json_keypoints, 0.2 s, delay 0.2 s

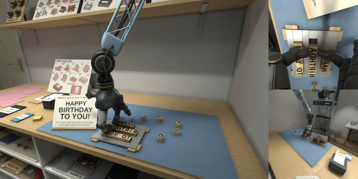R 492 54 40, 5 -1 -100, 99 -16 5, 17, tips 0 -21 158, 30 113 166, 0 19 161, -30 113 167. Camera 16 -167 374, 92 22 -31, 23 -97 -3
{"arm": {"points": [486.1, 55.9, 159.6, 473.8, 57.1, 38.8, 510.7, 51.2, 40.8], "thumb": [0.0, -21.5, 157.9], "index": [30.3, 113.0, 166.4], "middle": [0.0, 19.3, 160.6], "ring": [-30.3, 113.2, 166.7]}}

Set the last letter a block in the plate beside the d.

{"arm": {"points": [486.3, 55.9, 160.6, 468.7, 57.9, 39.5, 516.4, 50.3, 42.1], "thumb": [0.0, -27.7, 157.8], "middle": [0.0, 23.6, 160.6], "ring": [-30.3, 114.2, 165.7]}}
